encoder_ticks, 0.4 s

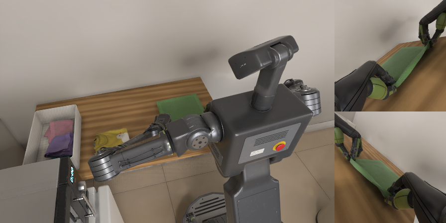R joints 55 37 -99 133 -10 -68 87, 362 10 924, 29 30 -91, 82 41 40, 0, tips 16 40 125, 21 53 126, 3 50 126, -12 47 121, -27 49 109. L joints -7 81 -34 133 -11 -20 81, 362 216 921, 30 -29 -91, -82 40 -40, 0, tips 17 -38 125, 21 -53 126, 4 -53 126, -12 -47 122, -28 -49 109. Torso joints 478. Base. Camera -444 442 1863, 68 -19 -71, -29 -95 -3
2672,2471,924,3560,1933,1280,3042,0,16,40,125,21,53,126,3,50,126,-12,47,121,-27,49,109,1967,2970,1661,3567,1918,1822,2969,0,17,-38,125,21,-53,126,4,-53,126,-12,-47,122,-28,-49,109,478,0,0,2048

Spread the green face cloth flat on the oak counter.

2670,2470,923,3559,1927,1278,3042,1,18,64,115,20,38,120,4,42,122,-12,47,121,-27,50,109,1969,2971,1659,3566,1920,1822,2968,0,17,-61,115,20,-39,120,5,-46,122,-12,-47,122,-28,-49,109,478,0,0,2048
